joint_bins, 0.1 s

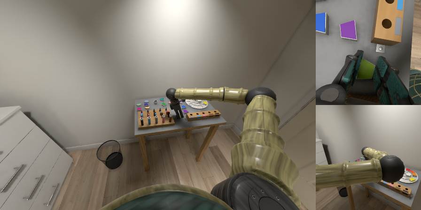R joints 95 68 72 108 -101 -97 -26, 640 -495 34, -17 -34 -92, -92 40 2, 34. Torso joints 606. Camera 128 -38 666, 71 -34 -62, -43 -90 0

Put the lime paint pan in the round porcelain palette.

128 128 128 128 128 128 128 59 128
